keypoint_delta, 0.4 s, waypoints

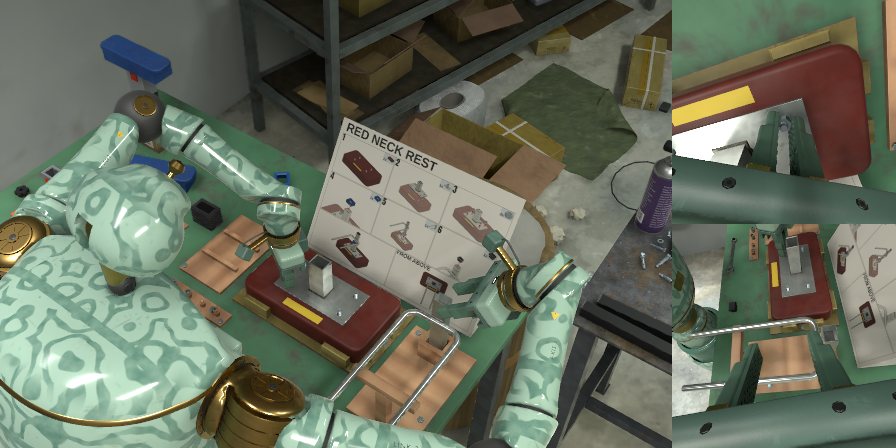R 173 1037 827, -63 67 39, 54 1 84, 47. L -123 1229 1041, 1 100 0, -37 0 93, 12. Base. Camera 1298, -1 72 70, 100 2 0

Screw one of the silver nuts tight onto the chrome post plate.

R500500500 L501499499496501510502501491 B500500500
